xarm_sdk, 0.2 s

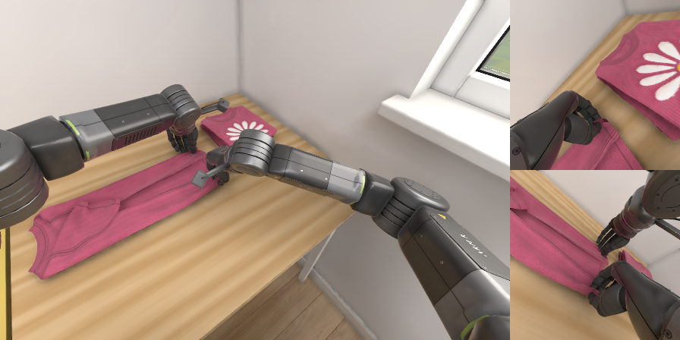R 561 -7 17, 8 4 -100, 89 45 9, 1, tips 16 43 121, 20 59 124, 4 60 124, -13 56 122, -28 58 109. L 697 66 16, -7 -2 -100, -96 -25 8, 0, tips 16 -44 122, 21 -59 125, 4 -58 125, -12 -54 122, -28 -56 109. Base. Camera 164 -17 479, 67 -14 -73, -18 -98 3
right.set_servo_cartesian([561.1, -6.7, 16.8, 174.7, -0.2, 116.6])
right.set_gripper_position(13)
right.move_thumb(16.0, 42.9, 121.4)
right.move_index(20.3, 59.0, 124.3)
right.move_middle(4.0, 59.8, 124.0)
right.move_ring(-12.9, 56.1, 121.8)
right.move_little(-28.0, 58.2, 109.3)
left.set_servo_cartesian([697.3, 65.6, 15.7, 175.6, 0.0, -75.4])
left.set_gripper_position(0)
left.move_thumb(15.7, -44.1, 122.0)
left.move_index(20.6, -58.6, 124.7)
left.move_middle(4.2, -57.6, 124.6)
left.move_ring(-12.5, -54.1, 121.8)
left.move_little(-27.9, -56.4, 109.2)
base.move(0.0, 0.0, 0.0)

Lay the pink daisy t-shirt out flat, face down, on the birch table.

right.set_servo_cartesian([557.2, 0.9, 26.9, 174.5, -0.1, 117.1])
right.set_gripper_position(0)
right.move_thumb(17.3, 53.0, 117.3)
right.move_index(20.4, 51.7, 122.0)
right.move_middle(4.2, 56.8, 123.0)
right.move_ring(-12.9, 56.8, 121.9)
right.move_little(-28.0, 58.1, 109.3)
left.set_servo_cartesian([694.8, 74.2, 26.7, 175.0, 0.1, -75.4])
left.move_thumb(17.3, -56.6, 116.9)
left.move_index(20.3, -50.1, 121.6)
left.move_middle(4.4, -53.1, 122.6)
left.move_ring(-12.5, -54.0, 121.8)
left.move_little(-27.9, -56.3, 109.2)
base.move(0.2, -0.1, 0.0)
